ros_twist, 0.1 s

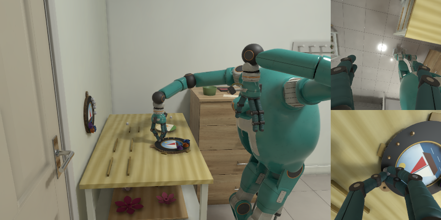R 525 -248 39, 0 0 -100, -75 66 0, 0, tips 0 -6 143, 12 11 147, -12 5 145. L 305 322 314, -1 0 -100, 0 -100 0, 126, tips 0 75 145, 12 -74 147, -12 -74 147. Base. Camera 785 1140 619, -20 -94 -28, -98 21 0

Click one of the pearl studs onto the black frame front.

right_twist: {linear: {x: 0.002, y: 0.000, z: -0.011}, angular: {x: 0.00, y: 0.00, z: 0.00}}
right_gripper: {position: 0.000}
right_thumb: {thumb_x: 0.000, thumb_y: -0.026, thumb_z: 0.012}
right_index: {index_x: 0.000, index_y: 0.020, index_z: 0.010}
right_middle: {middle_x: 0.000, middle_y: 0.018, middle_z: 0.009}
left_twist: {linear: {x: 0.000, y: 0.000, z: 0.000}, angular: {x: 0.00, y: 0.00, z: 0.00}}
left_gripper: {position: 0.126}
left_thumb: {thumb_x: 0.000, thumb_y: 0.000, thumb_z: 0.000}
left_index: {index_x: 0.000, index_y: 0.000, index_z: 0.000}
left_middle: {middle_x: 0.000, middle_y: 0.000, middle_z: 0.000}
cmd_vel: {linear: {x: 0.000, y: 0.000}, angular: {z: 0.00}}
